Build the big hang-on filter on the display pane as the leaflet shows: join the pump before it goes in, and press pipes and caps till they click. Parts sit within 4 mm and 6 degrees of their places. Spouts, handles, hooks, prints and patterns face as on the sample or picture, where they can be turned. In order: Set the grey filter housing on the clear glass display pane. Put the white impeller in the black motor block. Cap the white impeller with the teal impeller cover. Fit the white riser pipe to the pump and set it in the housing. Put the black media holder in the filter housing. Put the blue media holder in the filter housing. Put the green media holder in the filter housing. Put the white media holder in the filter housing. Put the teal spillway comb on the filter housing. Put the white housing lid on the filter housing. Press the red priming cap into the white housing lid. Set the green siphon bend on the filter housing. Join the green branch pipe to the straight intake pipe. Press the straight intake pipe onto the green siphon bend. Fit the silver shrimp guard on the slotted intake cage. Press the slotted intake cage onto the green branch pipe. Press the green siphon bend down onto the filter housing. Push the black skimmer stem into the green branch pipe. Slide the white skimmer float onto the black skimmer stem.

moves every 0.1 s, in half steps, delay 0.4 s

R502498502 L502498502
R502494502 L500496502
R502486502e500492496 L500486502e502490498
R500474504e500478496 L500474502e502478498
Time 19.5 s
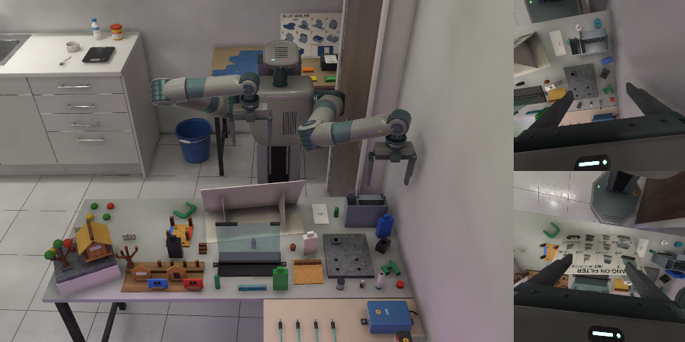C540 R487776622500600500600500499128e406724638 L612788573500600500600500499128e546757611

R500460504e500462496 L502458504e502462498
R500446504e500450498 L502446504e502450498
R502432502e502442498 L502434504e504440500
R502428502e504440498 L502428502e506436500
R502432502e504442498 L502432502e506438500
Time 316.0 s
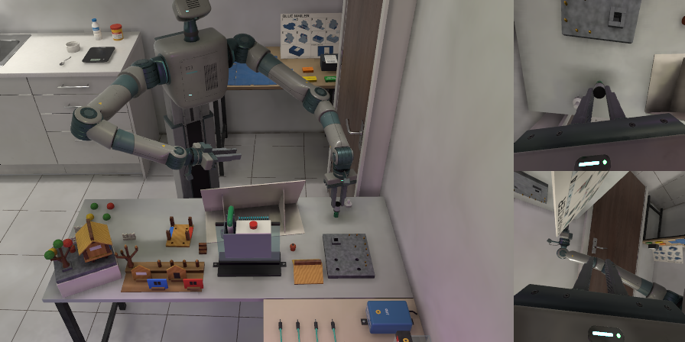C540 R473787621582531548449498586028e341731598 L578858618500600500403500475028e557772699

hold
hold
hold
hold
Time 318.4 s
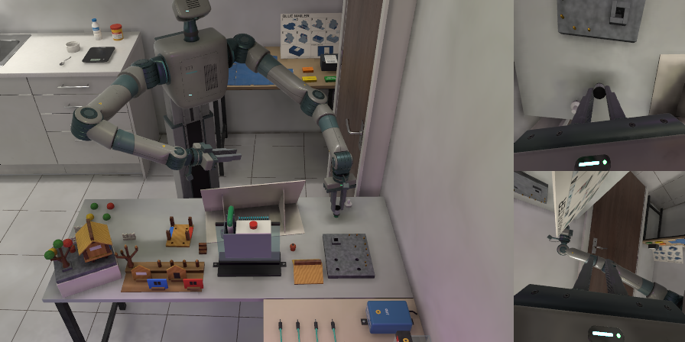C540 R473787621582531549449498586028e341731597 L578863617501600500403501475027e555775698

hold
hold
L500498504
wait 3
R504494493499496502520 L501490503
R511490481498492503500 L500478504
R524480461493486507500 L493458503497498501500
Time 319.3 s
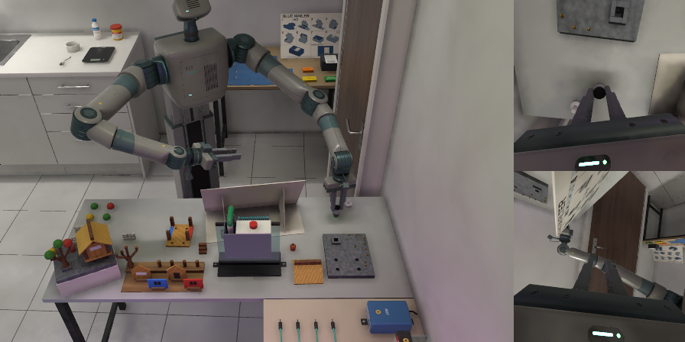C540 R473787621582531548449498586028e340731598 L578863618500600500403500475027e555775698

R535472442491480511500 L485440505493494503500
R545462422489474514500 L471420508489490507500
R551458409486470515500 L457404513483486513500
R553458408486468515500 L438392516477482519500
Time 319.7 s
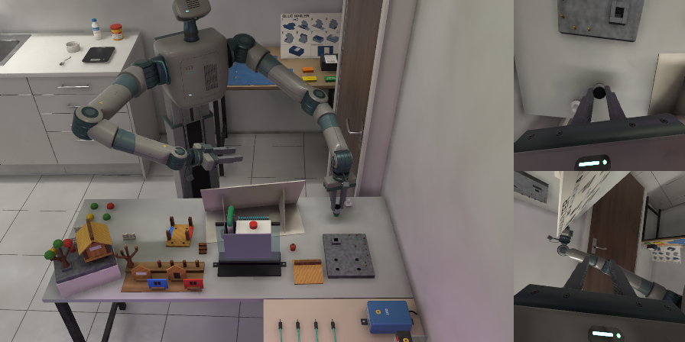C540 R474786619580532550447498585048e342730597 L578861618500600500403500475027e556774699

R552462415486470515500 L423386519472478523500
R546470437490476513500 L413384520470476526500
R538480460492482509500 L409382522469476528500
R527492483 L408380521471476532500
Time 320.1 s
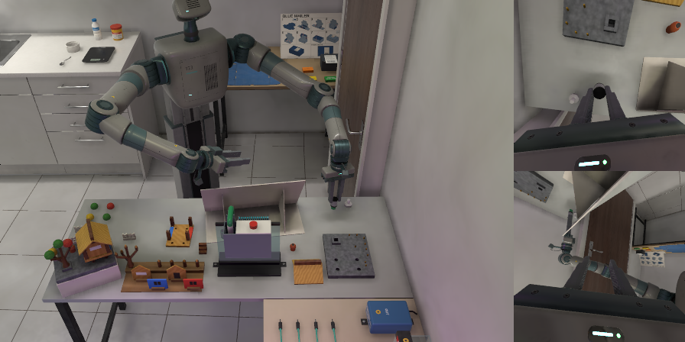C540 R481781606569541559436499576048e357722595 L574849619497600493405495470027e563771706

R516500496 L407378523473476533500
R508502502499498502500 L406378520475478537500
L406378520477478538500
L406378520479478539500
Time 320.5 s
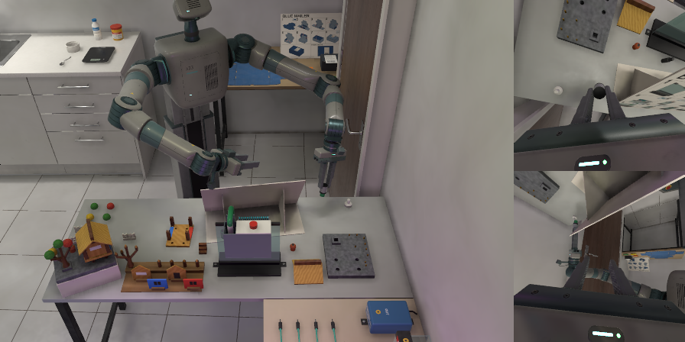C540 R489776596558549565426498567048e377719594 L561831621487596475411477460027e571768722

L407378523481480540500
L407378523482480541500
L406380520484482542500
L406392508488482542500
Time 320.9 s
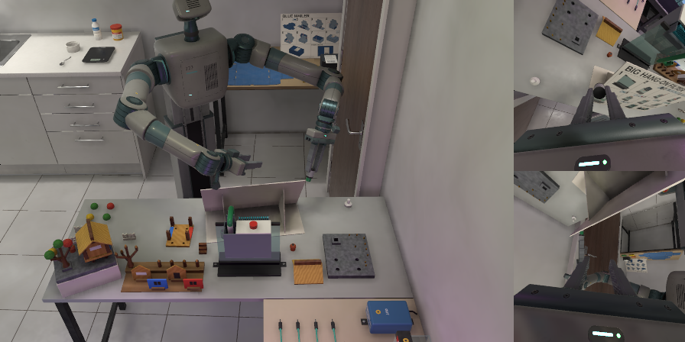C540 R491777595556550566425498566048e382719595 L546812625474588460423456454027e576767734

L404408493489484540500
L403432467493488535500
L402452442493492526500
L398472421497494517500
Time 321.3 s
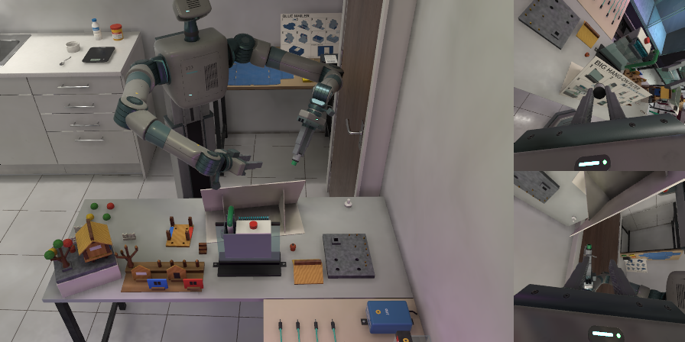C540 R491777596556550566425498566048e383719595 L530790628460574447443434451027e578765742

L398486410
L403494410
R496498502 L413496419
L433496438
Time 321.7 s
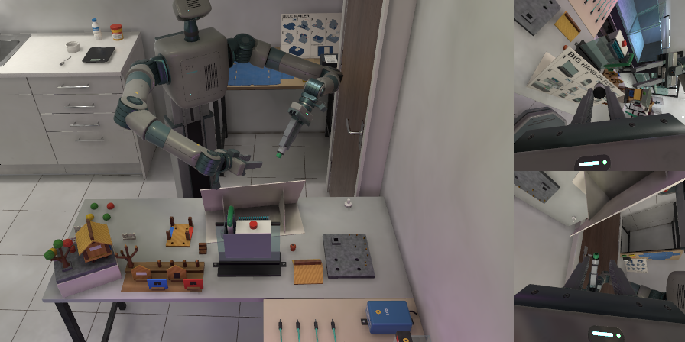C540 R491777596556550566425498566048e383719595 L517782622452566442457425451027e577767738

L452496456
L472496476
hold
hold
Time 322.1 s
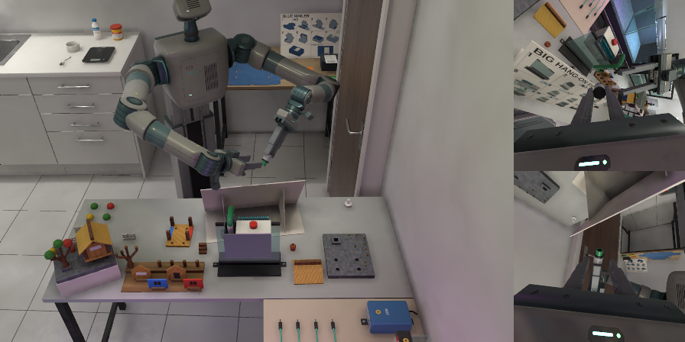C540 R491777595556550566425498566048e383719595 L502781608451565442459424450027e570769720

hold
hold
hold
hold
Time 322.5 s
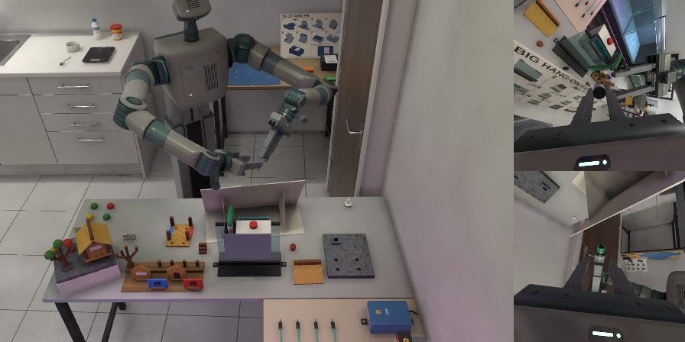C540 R491777595556550566425498566048e382719595 L497781603451564441459424450027e567769713

hold
B501500499
B505498490
B514493473
B523489455
B530486444
B531484440
B529485444
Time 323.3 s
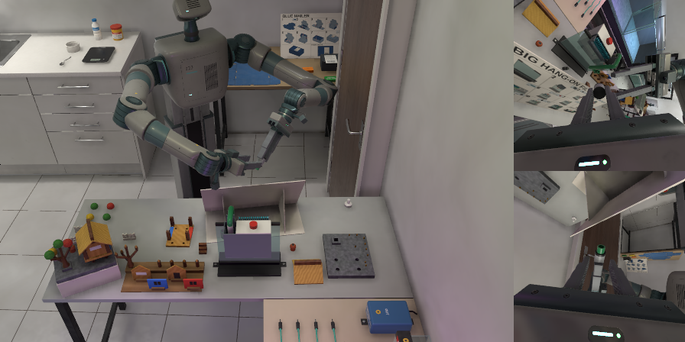C540 R489777595557550565425498567048e381719594 L496781602450564442459423451027e567769710

B523489455
L501490515497500501500 B514493472
hold
hold
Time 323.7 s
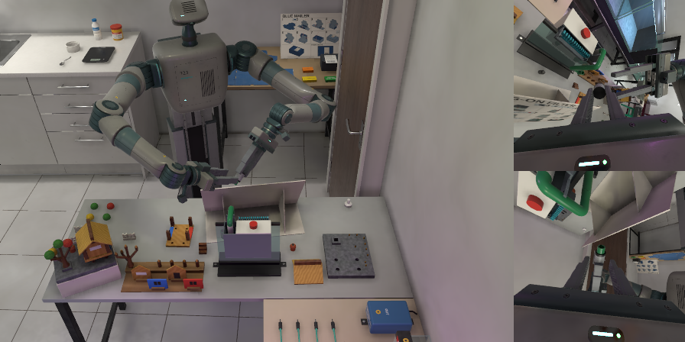C540 R466778571566550556437498577048e359720589 L474782577442565450452424457027e560769674

hold
hold
hold
hold
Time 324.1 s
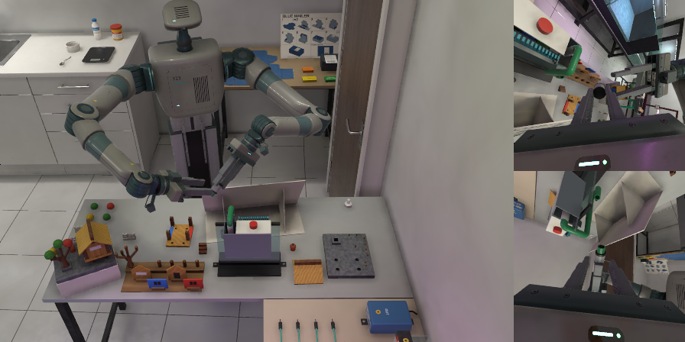C540 R449777559571549550444498583048e344719587 L457781566438565456448424462027e553769655

hold
hold
hold
hold
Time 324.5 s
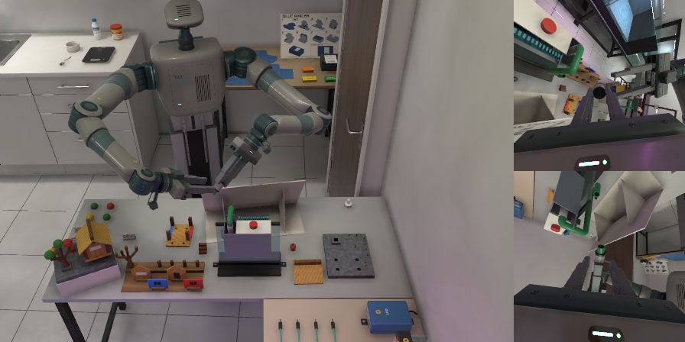C540 R450777561571550550444498583048e345719587 L459781567437564455448423462027e553770655

hold
hold
hold
hold
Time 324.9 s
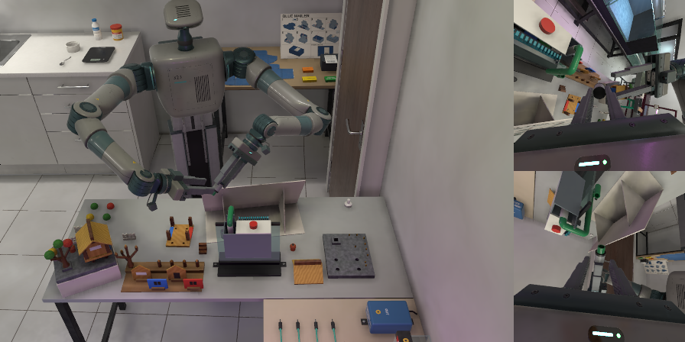C540 R450777560571550550444498583048e345719587 L458781567437564455448423462027e553770655

hold
L499498502
hold
hold
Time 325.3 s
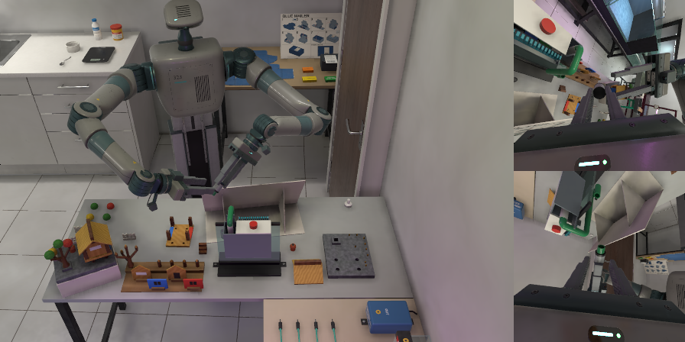C540 R450777560571550550444498583048e345719587 L458781566437564455448423462027e553770655

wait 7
L498496501
hold
hold
hold
R509504511498500499500 L499498502
R520512518
R533522529
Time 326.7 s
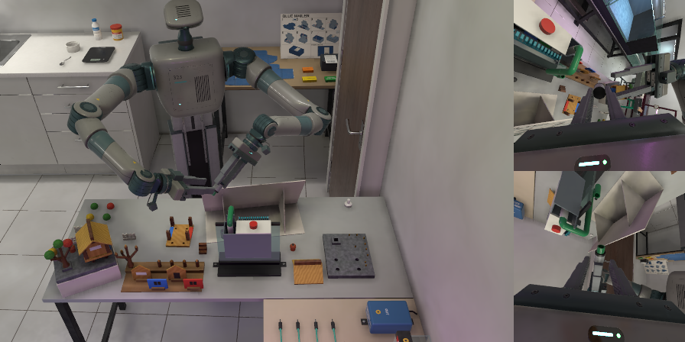C540 R450777560571550550444498583048e345719587 L458781566437564455448423462027e553770655

R540526533
R536524527
R527518523
R515508513
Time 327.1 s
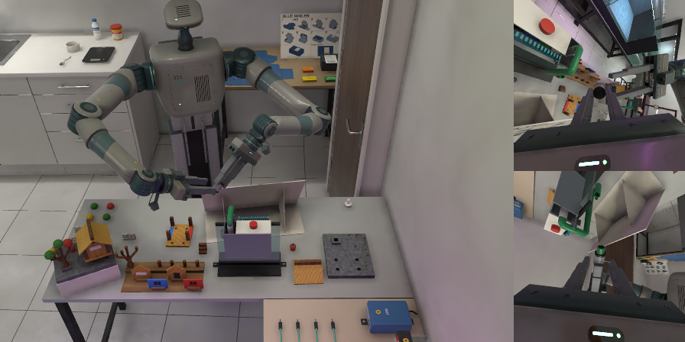C540 R452778562571550549444498583048e345720587 L458781566437564455448423462027e553770655

R508502509
hold
hold
hold
